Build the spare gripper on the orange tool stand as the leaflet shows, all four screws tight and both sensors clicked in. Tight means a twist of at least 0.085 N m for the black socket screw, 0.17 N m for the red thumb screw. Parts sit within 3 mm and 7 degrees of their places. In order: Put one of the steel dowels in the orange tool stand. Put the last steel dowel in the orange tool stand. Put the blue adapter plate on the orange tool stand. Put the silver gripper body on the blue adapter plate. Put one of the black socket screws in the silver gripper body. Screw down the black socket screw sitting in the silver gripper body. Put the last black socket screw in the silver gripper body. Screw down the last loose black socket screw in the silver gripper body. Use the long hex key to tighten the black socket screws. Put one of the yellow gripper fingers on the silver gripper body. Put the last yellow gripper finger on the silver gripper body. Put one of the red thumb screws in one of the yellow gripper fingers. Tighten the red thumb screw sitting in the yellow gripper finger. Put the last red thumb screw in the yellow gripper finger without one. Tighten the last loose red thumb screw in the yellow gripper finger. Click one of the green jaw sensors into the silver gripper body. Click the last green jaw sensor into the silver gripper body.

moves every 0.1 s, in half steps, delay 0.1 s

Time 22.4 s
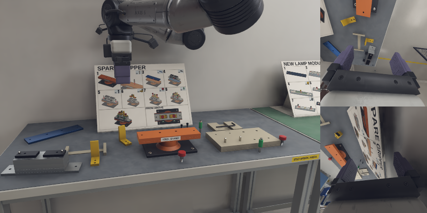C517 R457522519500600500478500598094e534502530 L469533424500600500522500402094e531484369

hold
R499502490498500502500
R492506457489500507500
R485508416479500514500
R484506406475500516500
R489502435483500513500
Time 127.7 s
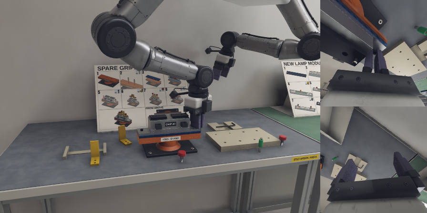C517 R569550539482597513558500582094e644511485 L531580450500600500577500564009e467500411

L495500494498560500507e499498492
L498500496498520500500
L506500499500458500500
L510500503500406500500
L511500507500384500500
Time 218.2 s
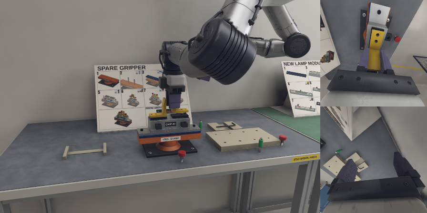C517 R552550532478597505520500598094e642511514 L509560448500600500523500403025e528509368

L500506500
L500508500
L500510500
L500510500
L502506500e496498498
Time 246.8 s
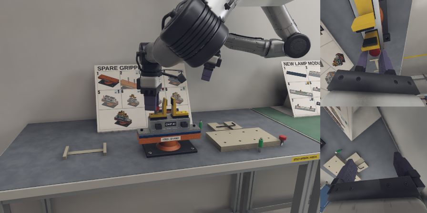C517 R552550533478597505520500598094e642511514 L491561444500600500493500400030e515501368

L505500488500388502500e540526497
L507500489500388502500e546530502
L509500491500396500470e548530504
L506500495500428500500e532520505
L502500498500476500500
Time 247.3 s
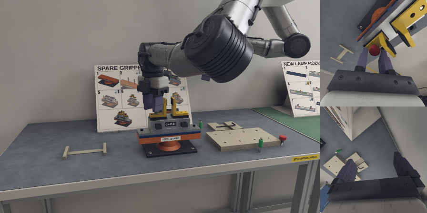C517 R552550532478597505520500598094e642511514 L492561441500600500581500441030e527508368

L496500504500538500500
L491500507500586500500
L491500509500610500500
L493500511500614500500
L497500512500612500500e450466502
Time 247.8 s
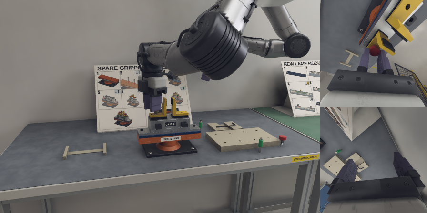C517 R551550532478597505520500598094e642511514 L491561442500600500552500415023e522505367

L499500514500614500500
L503500512500614500500
L505500512500606500514
L503500506500570500506
L502500500500524500500
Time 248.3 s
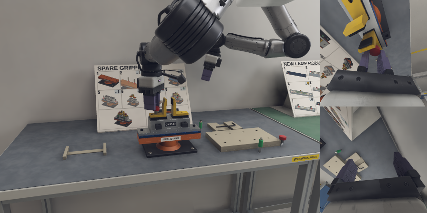C517 R551550533478597505520500598094e642511514 L491561446500600500454500411023e511498368

L499500494500462500500
L497500492500412500500e527518494
L499500488500390500500e535524495
L499500488500388500500e539526495
L501500486500388500500
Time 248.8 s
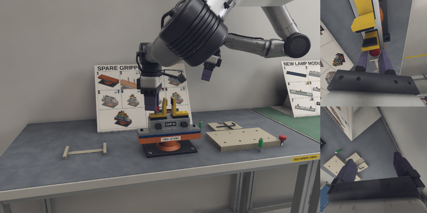C517 R552550533478597505520500598094e642511514 L491561445500600500492500400029e515500368

L505500488500388500500
L509500489500388500500
L509500491498394500471
L507502493498430502500e530518505
L502500498500478502500
